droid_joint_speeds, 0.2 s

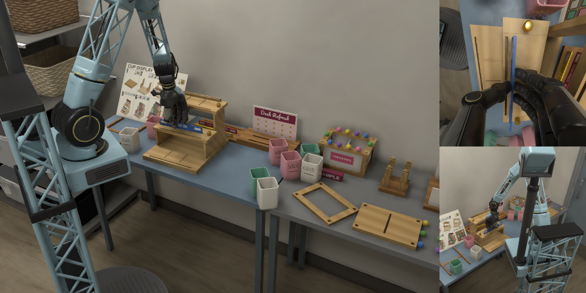R joints -9 28 23 130 -35 22 32, 516 242 173, 11 2 -99, 87 49 10, 0, tips 0 -13 175, 30 9 178, 0 9 178, -30 10 178. Torso joints 599. Base. Camera -137 -1249 1020, 43 74 -52, 85 -52 -3

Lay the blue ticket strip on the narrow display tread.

[-0.06, -0.05, -0.08, 0.11, -0.06, -0.09, 0.07, 1.00, 0.000, 0.000, 0.000, 0.000, 0.000, 0.000, 0.000, 0.000, 0.000, 0.000, 0.000, 0.000, 0.000, 0.000, 0.000, 0.00]
